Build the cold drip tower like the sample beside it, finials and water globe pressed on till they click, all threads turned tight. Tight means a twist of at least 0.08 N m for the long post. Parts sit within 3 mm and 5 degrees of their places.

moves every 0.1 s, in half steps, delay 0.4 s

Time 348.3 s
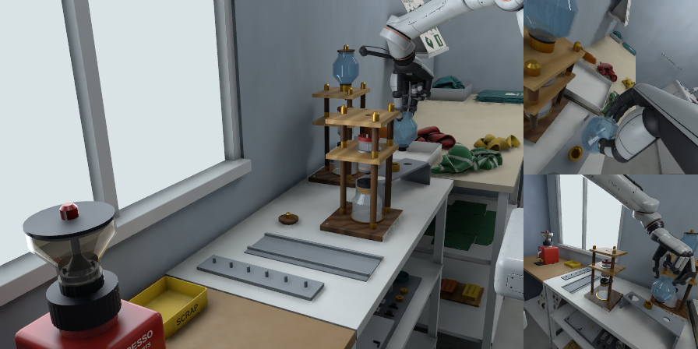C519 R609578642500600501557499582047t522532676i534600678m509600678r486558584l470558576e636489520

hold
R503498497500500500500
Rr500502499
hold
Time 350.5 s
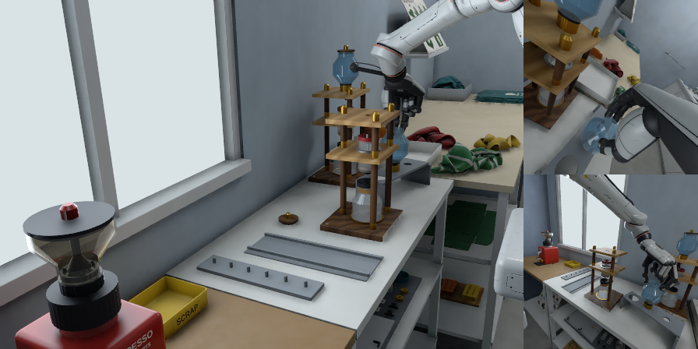C519 R603590637500600500556500583047t521532676i534600678m509600678r486561579l469559572e632490520

R502536496
R502534496
hold
hold
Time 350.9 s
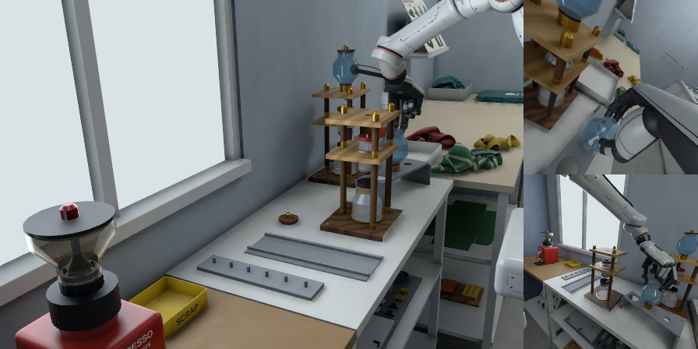C519 R603592637500600501556499583047t521531676i534599677m508600677r486561579l469559572e632490520

R501524494
R501514494
R502506496
R502496496
R502482496
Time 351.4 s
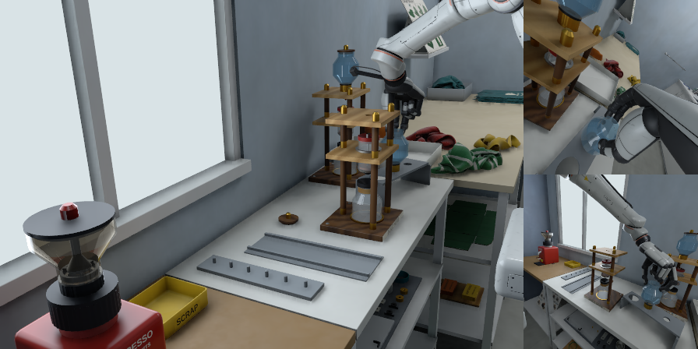C519 R603592637500600502556498583047t521531676i534599677m508600677r486561579l469559572e632490521

R502468496
R500454497
R499448496
R493432485
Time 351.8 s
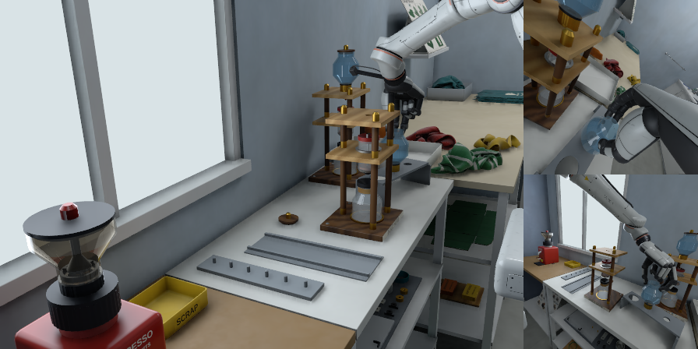C519 R603592637500600501556499583047t521531676i534599677m508600677r486561579l469559572e632490520

R485416471500498500500
R477406459
R474408454
R471406454
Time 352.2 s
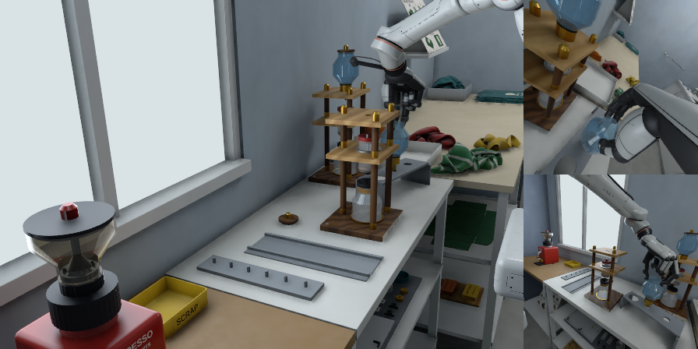C519 R603584636500600500556500583047t521531676i534599677m508600678r486561579l469559572e633488518

R471404454497498500500
R471404451
R471404451500498500500
R471404451500496500500
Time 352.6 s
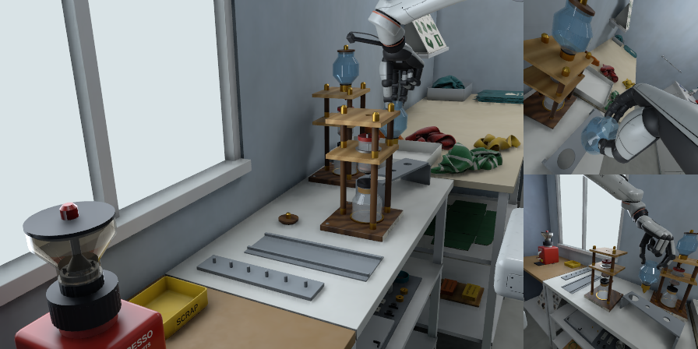C519 R598566629500600501556499583047t521531676i534599678m508600678r486561579l469559572e635484510

R471408451
R470412447
R468418444
R465422438497498500500
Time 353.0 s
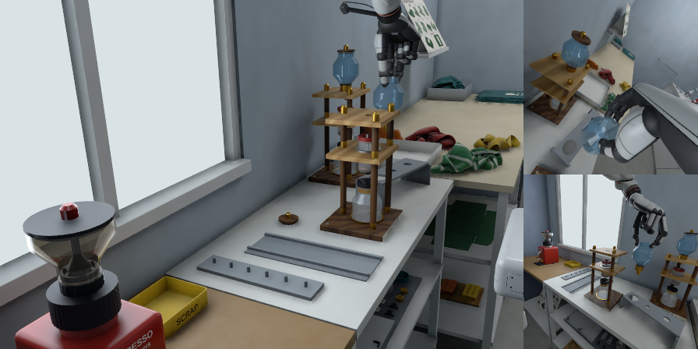C519 R592545619500600501555499584047t521531676i534599678m508600678r486561579l469559572e637481503

R462428430
R457442421498498501500
R455466415
R454496411497498500500
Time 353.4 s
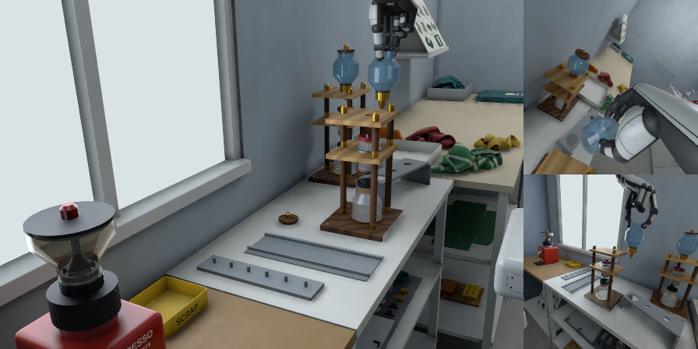C519 R585526608500600501554499584047t521531676i534599678m508600678r486561579l469559572e637480498

R459522417
R475536446
R491538476
R499526496
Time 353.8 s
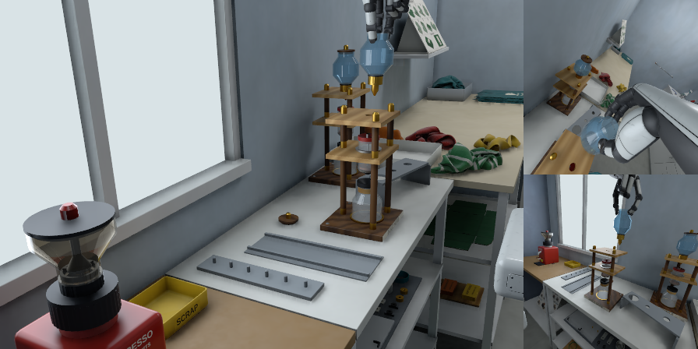C519 R576514591500600501553499585047t521531676i534599678m508600678r486561579l469559572e637479493

hold
hold
hold
hold
